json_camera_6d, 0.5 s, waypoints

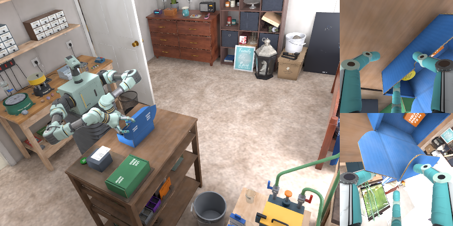R -263 72 1629, 77 24 59, 22 -97 11, 78, tips 0 -47 147, 42 24 147, -40 23 147. L -350 109 1861, 41 79 45, 72 -59 36, 77, tips 0 47 146, 41 -23 147, -40 -22 147. Base. Camera 2053, -13 -79 -60
{"right": {"position": [-0.263, 0.072, 1.629], "rotation": [-0.601, -0.046, 0.798, 0.218, -0.970, 0.109], "gripper": 0.078, "thumb": [0.000, -0.047, 0.147], "index": [0.042, 0.024, 0.147], "middle": [-0.040, 0.023, 0.147]}, "left": {"position": [-0.350, 0.109, 1.861], "rotation": [-0.551, -0.180, 0.815, 0.725, -0.587, 0.361], "gripper": 0.077, "thumb": [0.000, 0.047, 0.146], "index": [0.041, -0.023, 0.147], "middle": [-0.040, -0.022, 0.147]}, "base": [0.000, 0.000, 0.000]}

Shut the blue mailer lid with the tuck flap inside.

{"right": {"position": [-0.262, 0.074, 1.630], "rotation": [-0.594, -0.064, 0.802, 0.207, -0.975, 0.076], "gripper": 0.075, "thumb": [0.000, -0.047, 0.147], "index": [0.038, 0.019, 0.146], "middle": [-0.040, 0.024, 0.147]}, "left": {"position": [-0.350, 0.108, 1.861], "rotation": [-0.550, -0.181, 0.816, 0.727, -0.585, 0.360], "gripper": 0.076, "thumb": [0.000, 0.047, 0.146], "index": [0.040, -0.024, 0.147], "middle": [-0.036, -0.023, 0.146]}, "base": [0.000, 0.000, 0.000]}
